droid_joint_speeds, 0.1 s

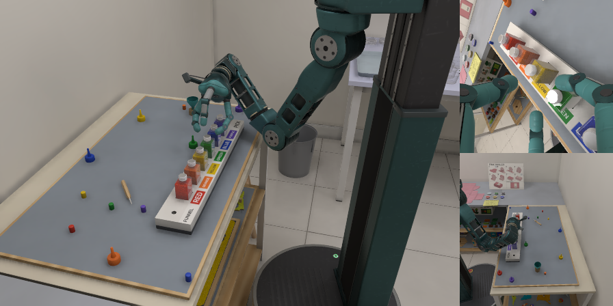R joints 43 20 114 110 -108 137, 408 -32 140, 22 74 -63, -18 -61 -77, 52, tips 0 -34 152, 30 17 153, -30 17 153. Torso joints 550. Base. Camera 350 1000 706, 0 -84 -54, -100 1 -1

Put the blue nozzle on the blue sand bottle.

[-0.23, 0.11, 0.14, -0.60, 0.36, 0.44, 0.66, 0.000, 0.000, 0.000, -0.027, -0.012, -0.018, 0.012, -0.013, -0.007, 0.001, 0.000, 0.000, 0.00]
